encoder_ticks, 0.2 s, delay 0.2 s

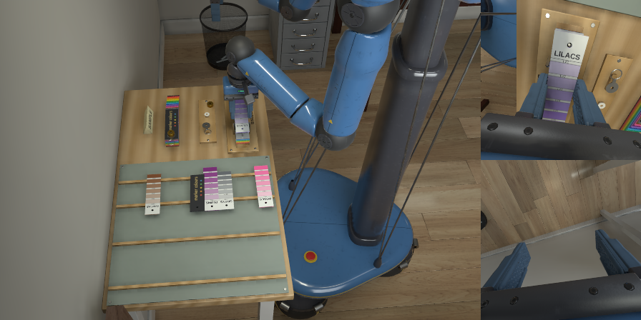R joints 33 15 98 0 -113 -33, 448 -455 94, 0 0 -100, 0 100 0, 94. L joints -38 -3 116 0 -112 -45, 337 19 66, 0 0 -100, 99 14 0, 38. Torso joints 695. Base. Camera 260 1079 1121, 5 -64 -77, -100 -6 -1
2424,2223,3159,2048,762,1672,94,1621,2010,3365,2048,769,1540,38,695,0,0,2048

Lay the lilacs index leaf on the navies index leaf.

2424,2223,3159,2048,762,1672,94,1621,2005,3345,2048,794,1539,34,695,0,0,2048
